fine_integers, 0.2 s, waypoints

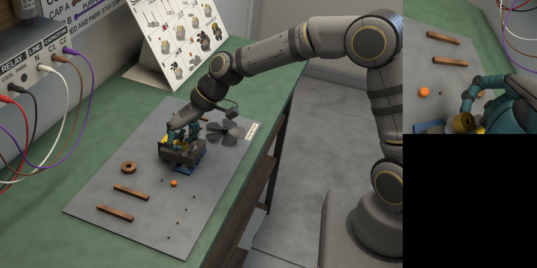R 520 -91 932, -4 1 -100, 87 49 -2, 3, tips 5 27 90, 24 49 91, 6 37 59. Base. Camera 296 652 1608, 18 -75 -63, -96 -26 3
51972,-9073,93243,-15678,-26794,95,319,532,2742,9002,2433,4908,9099,559,3733,5912,0,0,0

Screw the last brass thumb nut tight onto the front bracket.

51971,-9111,93259,-15681,-26794,103,0,1059,3146,8903,2026,4399,8958,559,3733,5835,14,17,-1
